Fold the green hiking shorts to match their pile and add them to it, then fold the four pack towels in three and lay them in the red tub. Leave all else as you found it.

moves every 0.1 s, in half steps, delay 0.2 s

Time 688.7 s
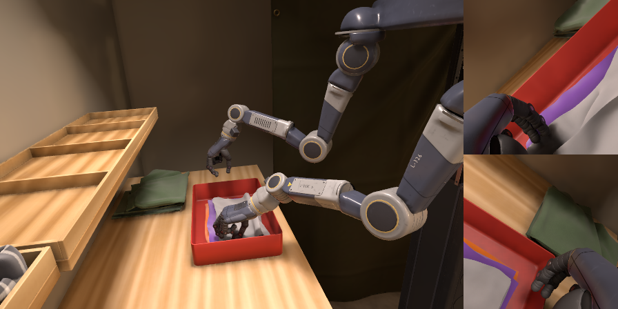C521 R485615507516599500401516499030t515524625i524569625m506570625r490540566l479539560e568583475 L492639439476597503596524487032t515477624i524430625m506430625r490459566l479461559e576581370

L501500498501504508500
L497502493503504507500
L494500488501504506500
L490498486501504506500
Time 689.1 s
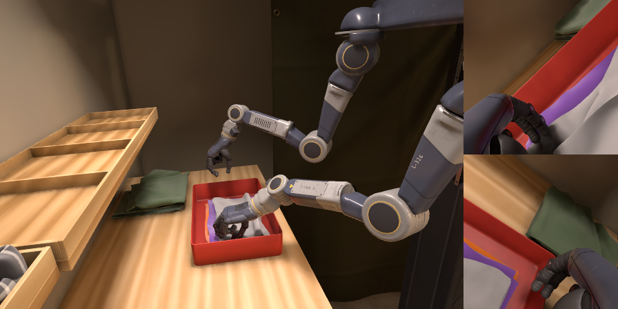C521 R485615507516599500401516499030t515524625i524569625m506570625r490540566l479539560e568583475 L491639439472596504595528485032t515477624i524430625m506430625r490459566l479461559e576582369

L490498486502504504500
L489498485
L486498485
L486498488499500502500
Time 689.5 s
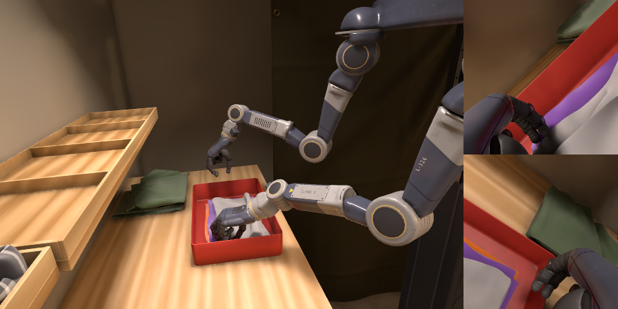C521 R485615507516599500401516499030t515524625i524569625m506570625r490540566l479539560e568583475 L488639436470595506594531483032t515477624i524430625m506430625r490459566l479461559e577583367

L489498488
L496498492
hold
hold
